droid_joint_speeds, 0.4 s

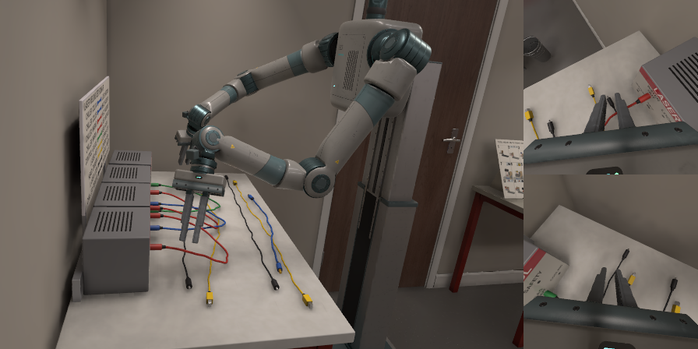R joints 56 45 -86 91 40 -87 125, 616 -426 105, 16 -47 -87, -95 -33 0, 21. L joints 25 -2 2 88 -30 -98 59, 656 356 131, 18 46 -87, 93 -36 0, 21. Torso joints 916. Base. Camera 754 1286 598, -26 -92 -29, -96 24 11

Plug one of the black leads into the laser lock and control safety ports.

[-0.08, 0.09, 0.08, -0.39, 0.13, 0.14, 0.11, 0.84, 0.10, -0.08, 0.12, -0.36, -0.18, 0.05, 0.48, 0.84, 0.002, 0.000, 0.000, 0.000]
